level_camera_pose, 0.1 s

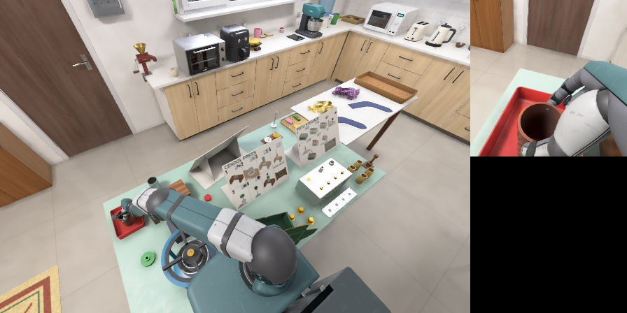R -590 964 434, -47 85 -24, -45 0 89, 33, tips 15 12 124, 15 75 125, 7 45 63. Base. Camera 1063, 0 76 66, 100 0 0
R352741358453585476455500589033t500500500i500500500m500500500 B500500500

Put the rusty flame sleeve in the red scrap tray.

R352742359453585476455500589018t500517498i502484497
